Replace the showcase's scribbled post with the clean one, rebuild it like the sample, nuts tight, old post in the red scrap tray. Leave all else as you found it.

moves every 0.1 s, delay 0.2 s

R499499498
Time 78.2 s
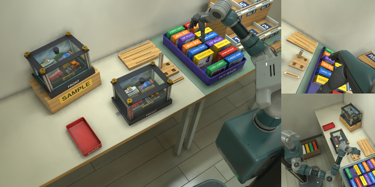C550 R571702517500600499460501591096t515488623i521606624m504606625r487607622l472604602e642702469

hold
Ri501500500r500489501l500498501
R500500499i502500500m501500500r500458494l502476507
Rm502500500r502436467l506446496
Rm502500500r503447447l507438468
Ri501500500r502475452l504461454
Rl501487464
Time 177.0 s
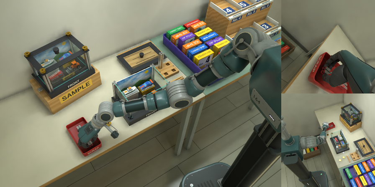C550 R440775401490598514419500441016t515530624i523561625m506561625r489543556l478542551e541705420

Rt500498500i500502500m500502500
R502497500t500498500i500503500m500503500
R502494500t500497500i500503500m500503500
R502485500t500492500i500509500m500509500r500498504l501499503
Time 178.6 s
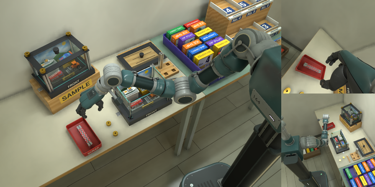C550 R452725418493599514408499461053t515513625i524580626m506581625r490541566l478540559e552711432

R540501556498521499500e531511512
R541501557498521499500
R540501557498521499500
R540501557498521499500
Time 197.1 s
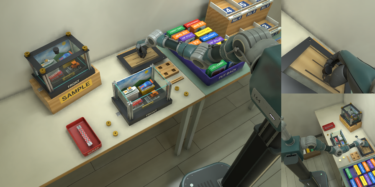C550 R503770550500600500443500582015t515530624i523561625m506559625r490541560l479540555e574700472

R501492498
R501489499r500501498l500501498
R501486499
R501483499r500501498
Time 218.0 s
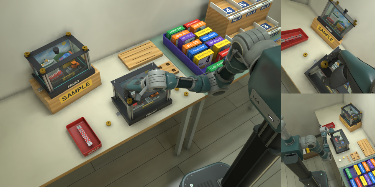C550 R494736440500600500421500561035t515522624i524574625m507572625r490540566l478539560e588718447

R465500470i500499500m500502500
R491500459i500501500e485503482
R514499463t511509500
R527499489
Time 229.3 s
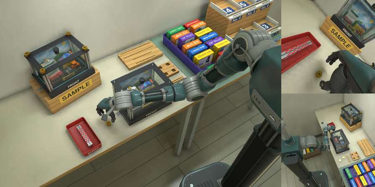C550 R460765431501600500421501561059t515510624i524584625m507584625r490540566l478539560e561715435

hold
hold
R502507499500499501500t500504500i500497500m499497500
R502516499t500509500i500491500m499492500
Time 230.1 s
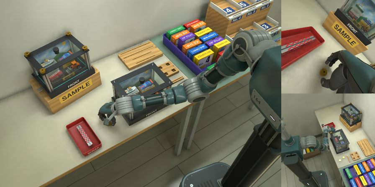C550 R460774431500600500420500560037t515521624i524572625m506573625r490540566l478539560e562716434

R501505499t500509500i500496500m500495500
Rt500505500i500495500m500495500
R501500500t500501499i499499499m500498499
Rt501506498i499494499m500494498r500500498l501500498
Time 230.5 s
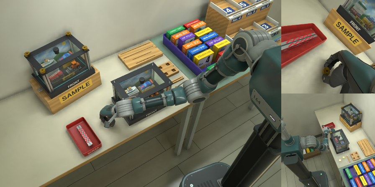C550 R460777431500600500420500560020t515529625i524564626m506564626r490540566l478539560e561716434

Rt501513496i499492498m500492497r500500497
Rt501516495i499492498l501500497
Rt501517495i499492497m499492497r500500497
Rr500500497l501500497
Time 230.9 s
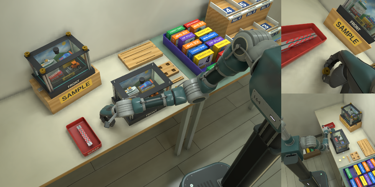C550 R460777431500600500420500560018t515529624i524562625m507562625r490540564l479539557e561716434

hold
R501497499i498492498m500492497r500500497l500500498
R501487499l500500498
R502472499
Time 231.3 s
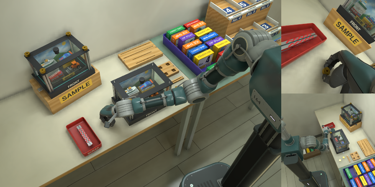C550 R460777431500600500420500560018t515529624i524562625m506561625r490540561l479539555e561716434

R502454500r500501498l500501498
R502441500
R502432500e492494510
R502430501r500501498l500501499e487491511
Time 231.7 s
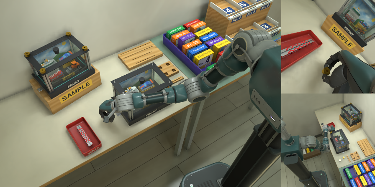C550 R460760431499600500420500560018t515529624i523562625m506562625r490540558l479540552e562715436

R504434509500498500500
R506442521500497500500
R510458539500495499500r499501499l500501499
R513474553500493499500
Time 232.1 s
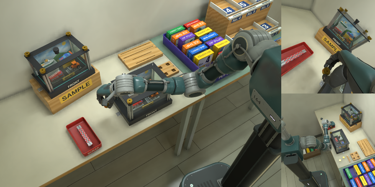C550 R462731437499600500418499558018t515529624i523562625m506562625r490541556l478541551e558712442

R515488560500491500500
R514495558500491500500
R511498545500493500500
R508499530501496500500
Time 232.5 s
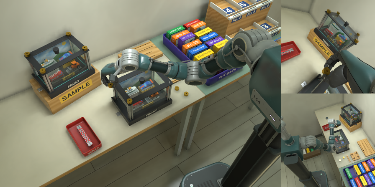C550 R467727462500600499412500548018t515529624i523562625m506562625r490542556l478542551e565708457

R504500515501498501500
R502499505
R502499500500500500500
R502499499
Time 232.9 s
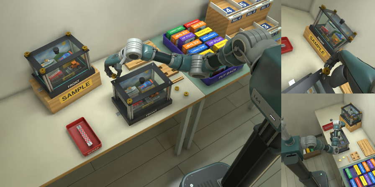C550 R468727467500600500411500545018t515529624i523562625m506562625r490542556l478542551e568707462

R501500499
R501505499
R501511499500500501500
R502513499
R502511499
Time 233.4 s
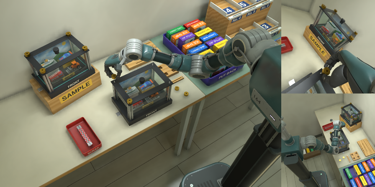C550 R468729467499600500411499545018t515529624i523562625m506562625r490542556l478542551e569707461

R501508499
R501505499
R501502500
R502500501
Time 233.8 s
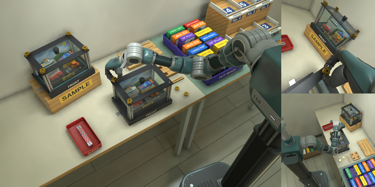C550 R468733467499600500411499545018t515529624i523562625m506562625r490542556l478542551e570708460

R501500502
R500500501
R499500499
hold
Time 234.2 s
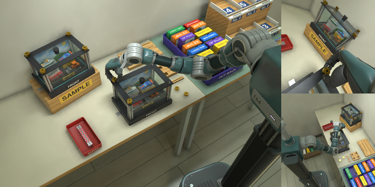C550 R468734468499600500411499545018t515529624i523562625m506561625r490542556l478542551e570708460

R501501498
R503501499
R503501499
R502501500
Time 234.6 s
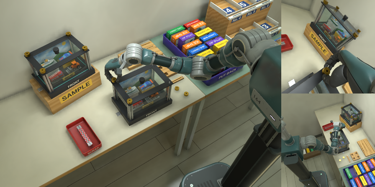C550 R468734468499600500411499545018t515529624i523562625m506561625r490542556l478542551e570709460

hold
hold
hold
R502499499500501500500t500512497i499493498m500494498r500501500
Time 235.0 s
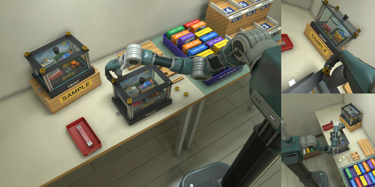C550 R468735468499600500411499545018t515529624i523562625m506562625r490542556l478542551e571709460

Rt500504499i500498499m500498499
R502499499500501500500t500499500i500501500m500501500r500499500
Rt500499500i500501500m500501500r500499500
Rt500498500i499502500m500501500
R501499500t500497500i500502500m500502500
R503499502500500499500t500494500i500507500m500507500r500500501l500499501
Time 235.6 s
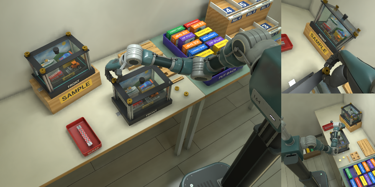C550 R468735468499600500411499546022t515527624i524565626m506564626r490542556l478542551e571709460

R505499506500499499500i500508499m500508499r500499504
R509499513t500497501i500505500r500501505l501498505
R511499518t500499500r500499506l501499503
R509499513l501499506
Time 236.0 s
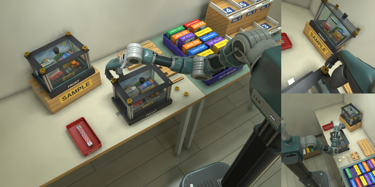C550 R470735470500600500411500545035t515522624i524572625m506571625r490541559l478541552e572708461

Rr500500502
Rr500500502l500499504
Rr500500502l500500502
R500499500r500500502
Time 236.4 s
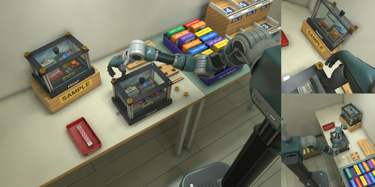C550 R472735474500600500411500545035t515522624i524572626m506572625r490541563l479539558e574708463

R492500501r500500502
R482500499
R476500481
R480499463
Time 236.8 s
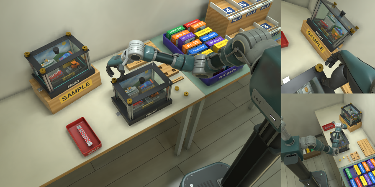C550 R468735474500600500411500545035t515522624i524572626m506572625r490541566l478540559e570707462

R501499457500500500500e497507487
R521499464t512508501e516509494
R529501492
R524499520t501501501
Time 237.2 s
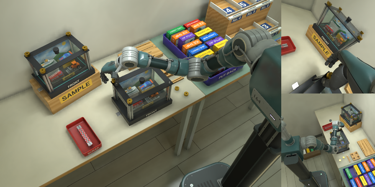C550 R467735460501600500411500545036t515521624i524572626m506572625r490541566l478540559e568709457

R518499534t499500500
R514500540m498493499
R497501530m497487498
R477500514i498491499m499496500
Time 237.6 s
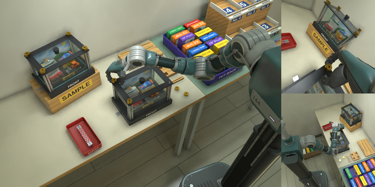C550 R473735469500600500411500545040t515522625i526579626m507575625r490541566l478540559e576708462

R466498486i499498499
R473499464m500501501
R500499458i500501500
R521498465t511509500
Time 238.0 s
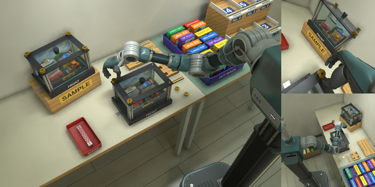C550 R464736468501600500411501546042t506514624i523571625m506571625r490541566l478540559e566707460

R529500493t504504500
R525499520t501501500
R520500534t499500500m500500499
R517501540m498494498
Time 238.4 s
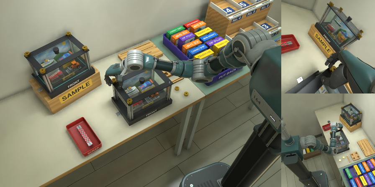C550 R471735460499600499410500544037t516522624i524572625m509577627r490541566l478540559e573710459

R498501531m497486497
R476500515i497490499m499495499
R464498486i499497500m499500500
R472499463i500499500
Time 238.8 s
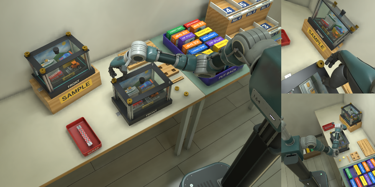C550 R470735475500600500411500545034t515522624i524572625m506570625r490541566l478540559e572707463

R499499458i501501500
R521498466t511508500
R530500494t504504500
R525499520t501501500
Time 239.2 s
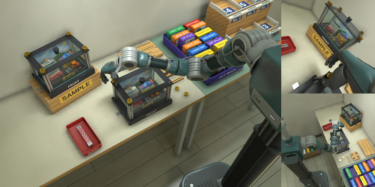C550 R466735460501600500411500545035t514521624i524572625m506572625r490541566l478540559e568709457

R520500533t499500500e519494519
R517501539m498493499
R498501530m497486498
R476500515i497489499m500495499
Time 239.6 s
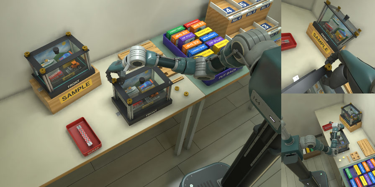C550 R473735469500600500410500545041t515522624i526581626m506575626r490541566l478540559e576708463

R464498487i499497500m500499500
R472500464m500501500
R499499458i500501500m500502500
R521498466t510509500
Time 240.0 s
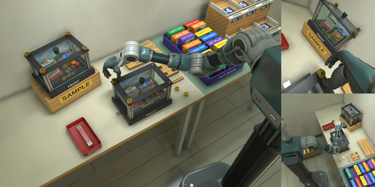C550 R464736468501600500411501546041t506514624i524571625m506570625r490541566l478540559e566706461

R530500494t503504500
R525499520t501501500
R519499533
R517500540m497493499
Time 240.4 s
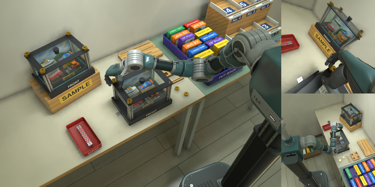C550 R471735461499600499410500544037t515522624i524572625m510578626r490541566l478540559e573709460

R499501531m497486498
R476500515i497490499m499495499
R464498486i499497500m500499500
R472500464i500499500m500501500
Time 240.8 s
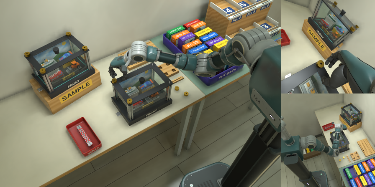C550 R470735474500600500411500546034t515522624i524572625m506570625r490541566l478540559e572706464

R499499458
R521498466t509509500m500501500
R529500494t503504500
R525500520t500501500
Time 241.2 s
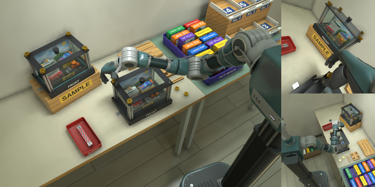C550 R468735459501600500411500545034t515522624i524571625m506571625r490541566l478540559e568709458

R519499534
R517500540m498494499e515492519
R499501531i499498500m497486497
R477500516i497490499m499495499
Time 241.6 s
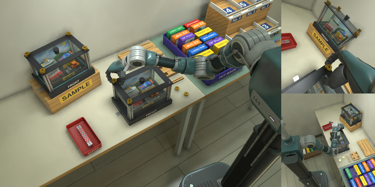C550 R473735469500600500410500544040t515523624i526580626m507575626r490541566l478540559e576708464

R464499487i499497500m499500500
R472499463i500499500
R499499457i500501500
R521498465t511508500
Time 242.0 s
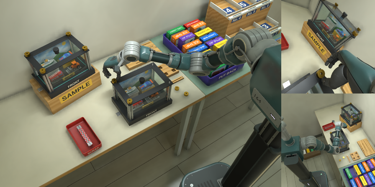C550 R464736469501600500411501546041t505515624i523571626m506571625r490541566l478540559e566706462

R529500494
R525500520t501501500
R519500533
R517501539m498494499
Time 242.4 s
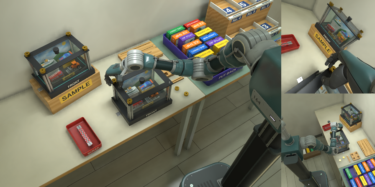C550 R470735460499600499410500544037t516523624i523572625m509577626r490541566l478540559e573709460

R501501530m497486497
R480500514i498490499m499495499
R468498485i500497500m499500500
R473499463
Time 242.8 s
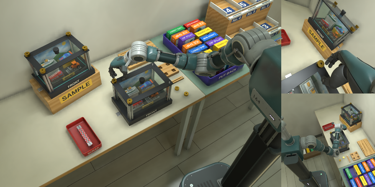C550 R469735474500600500411501546033t516522624i524571625m506570625r490541566l478540559e573706465

R495499461
R514499473
R523500498i500501500
R522499521
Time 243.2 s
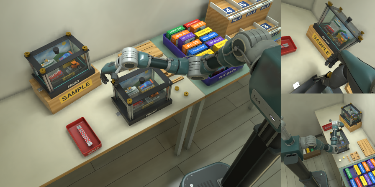C550 R466735460501600500411500545034t515522624i524571626m506571625r490541566l478540559e568708459

R519499533
R518501535m499493498e517493518
R508500524i498495499m500494498
R496499512m500499500
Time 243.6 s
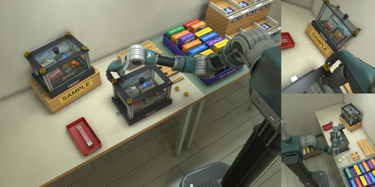C550 R473735470500600500411500545037t515522624i525577626m506573625r490541566l478540559e576707464

R491499503
hold
hold
hold
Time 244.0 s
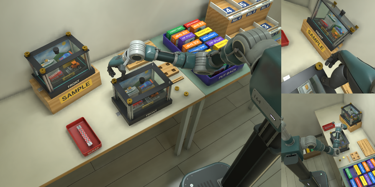C550 R471735474501600500411501545034t515522624i523571625m506572625r490541566l478540559e574706466

hold
hold
R494499499
R487499497
